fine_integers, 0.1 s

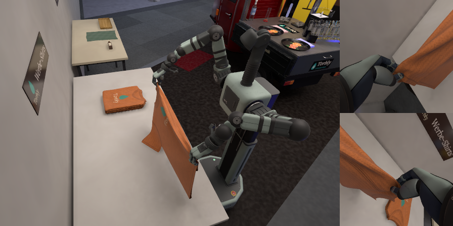R 494 -306 401, -1 1 -100, 100 0 -1, 0, tips 12 37 102, 14 49 105, 2 48 104, -10 43 102. L 493 315 403, -1 0 -100, -100 0 1, 0, tips 16 -36 103, 21 -49 105, 3 -48 105, -11 -44 103. Base. Camera 815 778 1196, -26 -68 -68, -95 32 5
49400,-30646,40119,-22076,-22115,-16,0,1209,3725,10174,1376,4950,10494,248,4752,10426,-1045,4320,10173,49323,31540,40344,22092,-22196,-147,19,1560,-3584,10258,2066,-4913,10549,319,-4814,10469,-1086,-4356,10260,0,0,0

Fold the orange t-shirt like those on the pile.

48637,-30633,42575,-22070,-22102,-8,0,1683,5878,8984,1688,3120,9714,344,4052,10075,-1046,4312,10174,48540,31567,42852,22085,-22182,-172,0,1705,-5987,8947,1644,-3123,9751,373,-3987,10069,-1081,-4327,10250,0,4,-2
